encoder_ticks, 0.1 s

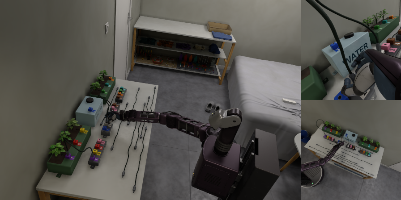R joints 67 32 -72 45 50 -15 96, 764 -239 78, 61 62 -49, 71 -70 -1, 19, tips 14 17 91, 14 61 92, 5 37 62, -8 35 52, -19 34 47. Torso joints 580. Base. Camera 159 769 1075, 24 -79 -57, -92 -37 12
2810,2418,1229,2560,2615,1881,3143,19,14,17,91,14,61,92,5,37,62,-8,35,52,-19,34,47,580,0,0,2048

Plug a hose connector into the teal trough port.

2803,2434,1242,2587,2595,1870,3157,19,13,17,91,14,61,92,5,36,61,-8,35,53,-19,34,48,580,0,0,2048
